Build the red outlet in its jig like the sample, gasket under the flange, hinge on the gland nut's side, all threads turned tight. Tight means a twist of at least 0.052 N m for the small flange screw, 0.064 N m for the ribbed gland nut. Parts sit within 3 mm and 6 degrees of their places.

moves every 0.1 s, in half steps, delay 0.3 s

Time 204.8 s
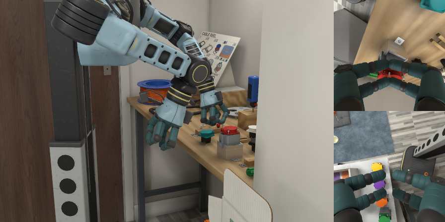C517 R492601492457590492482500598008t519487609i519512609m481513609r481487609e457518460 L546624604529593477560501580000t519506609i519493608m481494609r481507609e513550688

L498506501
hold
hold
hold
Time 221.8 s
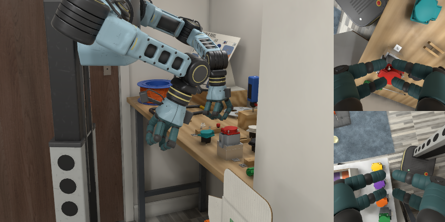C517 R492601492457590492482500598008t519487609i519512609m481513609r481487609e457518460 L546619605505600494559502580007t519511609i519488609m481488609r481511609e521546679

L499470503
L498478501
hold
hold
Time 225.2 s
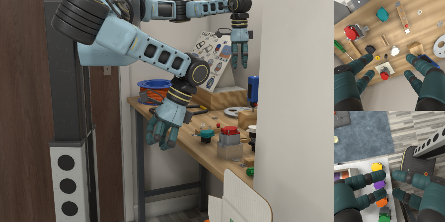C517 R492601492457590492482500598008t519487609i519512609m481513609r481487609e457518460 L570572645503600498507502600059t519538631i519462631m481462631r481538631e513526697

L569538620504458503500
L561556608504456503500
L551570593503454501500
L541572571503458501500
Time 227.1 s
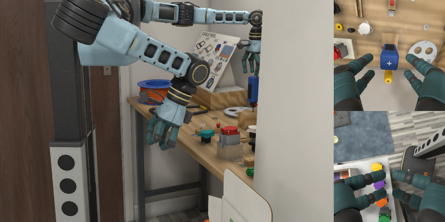C517 R492601493457590492482500598008t519487609i519512609m481513609r481487609e457518460 L592588681500600500459500591059t519538631i519462631m481462631r481538631e516530693

hold
hold
hold
hold
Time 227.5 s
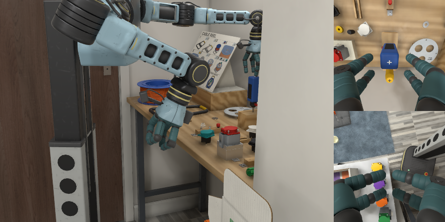C517 R492601493457590492482500598008t519487609i519512609m481513609r481487609e457518460 L592588681499600500464500593059t519538631i519462631m481462631r481538631e517530693

hold
hold
L497498499
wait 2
L497506499
L496516500
L496536500
L496554502501498497500
L498572501e503518492
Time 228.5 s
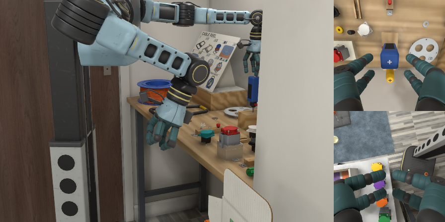C517 R492601493457590492482500598008t519487609i519512609m481513609r481487609e457518460 L592588681499600500464500593059t519538631i519462631m481462631r481538631e517530693

L498582501
L498584501500500500500
L497582499
L498566501
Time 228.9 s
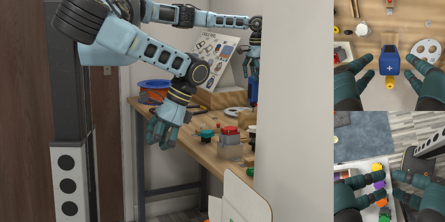C517 R492601492457590492482500598008t519487609i519512609m481513609r481487609e457518460 L592593681500600500464500593059t519538631i519462631m481462631r481538631e517533692

L496548500
L496526502
hold
L497504499
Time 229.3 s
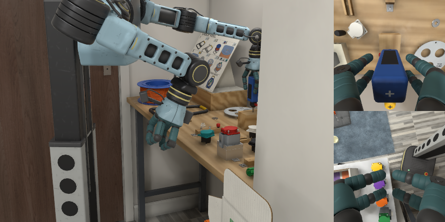C517 R492601493457590492482500598008t519487609i519512609m481513609r481487609e457518460 L592608681500600500464500593059t519538631i519462631m481462631r481538631e518536690

Lt500495500i500505500m500505500r500495500
hold
Lt500495500i500505500m500505500
L498498501t500495500i500505500m500505500r500495500
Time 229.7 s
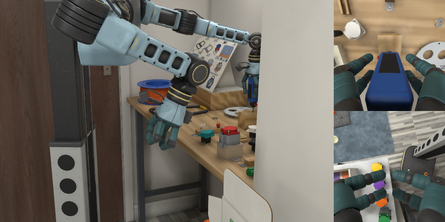C517 R492601493457590492482500598008t519487609i519512609m481513609r481487609e457518460 L592611681500600500464500593059t519538631i519462631m481462631r481538631e518538689

Lt500495500i500505500m500505500r500495500
Lt500495500i500505500m500505500r500495500
Lt500495500i500505500m500505500r500494500
Lt500495500i500505500m500505500r500494500
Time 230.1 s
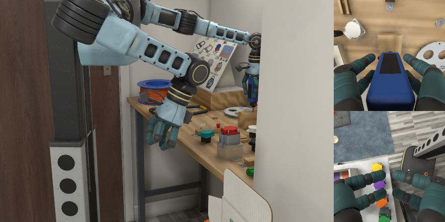C517 R492601492457590492482500598008t519487609i519512609m481513609r481487609e457518460 L592611681500600500464500593050t519533631i519467631m481467631r481534631e518538689

Lt500501500i500505500m500505500r500494500
Lt500496499i500507499m500507499r500493498
Lt500485495i500522493m500522493r500478492
Lt500475491i500534485m500535485r500464484
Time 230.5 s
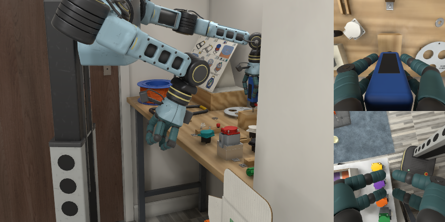C517 R492601493457590492482500598008t519487609i519512609m481513609r481487609e457518460 L592611681500600500464500593039t519527631i519472631m481472631r481528632e518538689

Lt500473489i500539481m500539481r500460480
Li500538481
Lm500539480
Lt499482494i500530487m500532486r500469487
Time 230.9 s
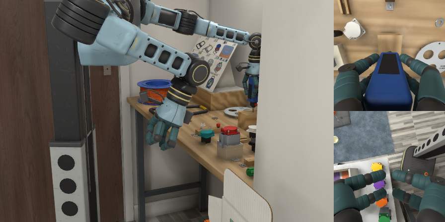C517 R492601493457590492482500598008t519487609i519512609m481513609r481487609e457518460 L592611681500600500464500593034t519525630i519475631m481474631r481526631e518538689

Lt499484495i500527489m500529488r500472489
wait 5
L497496499
hold
hold
L497490499
L497480499
L497458499
L496436500
L496408500t500482494i500529488m500531487r500470488
L493388495t500479493i500533485m500534484r500466485
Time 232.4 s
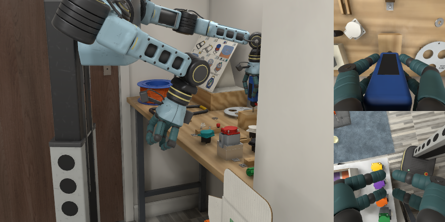C517 R492601493457590492482500598008t519487609i519512609m481513609r481487609e457518460 L592610681500600500464500593034t519525630i519475631m481474631r481526631e518538689

L487384479500506500500t500477491i500536482m500537481r500463482
L479394459500510500500t499476491i500538481m500539480r500461481
L465420430500518500500
L454444405500524500500i500537481
